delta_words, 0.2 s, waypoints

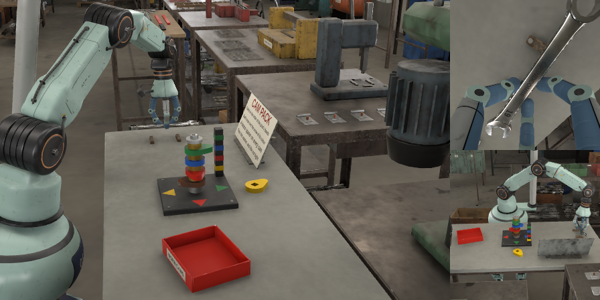R -200 579 1648, 3 99 -12, -20 12 97, 25, tips 0 -15 148, 18 15 147, -18 15 147. Base. Camera 640, 0 38 92, 100 0 0

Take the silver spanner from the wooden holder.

R right 1 up 5 near 9 cw 2 close 15t500521489i497487497m503487497
